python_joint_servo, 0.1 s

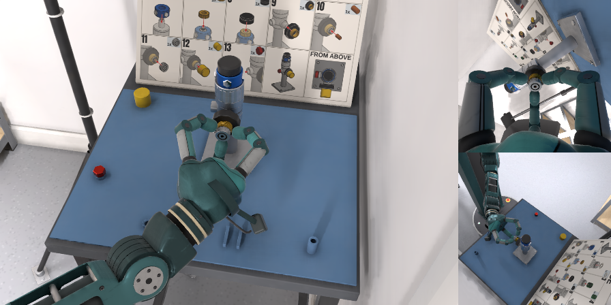R joints 42 -6 94 155 -16 100, 508 -230 101, 100 5 0, -5 93 -35, 28, tips 0 -22 135, 19 11 136, -20 12 136. Torso joints 667. Base. Camera 14 -358 613, 65 16 -74, 23 -97 -1
arm.servo_j([0.735, -0.099, 1.649, 2.700, -0.278, 1.743])
arm.gripper.move(0.028)
arm.move_thumb(0.000, -0.022, 0.135)
arm.move_index(0.019, 0.011, 0.136)
arm.move_middle(-0.020, 0.012, 0.136)
torso.move(0.667)
base.move(0.000, 0.000, 0.000)

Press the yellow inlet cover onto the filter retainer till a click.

arm.servo_j([0.735, -0.102, 1.653, 2.698, -0.277, 1.745])
arm.gripper.move(0.032)
arm.move_thumb(0.000, -0.025, 0.136)
arm.move_index(0.021, 0.012, 0.136)
arm.move_middle(-0.021, 0.013, 0.137)
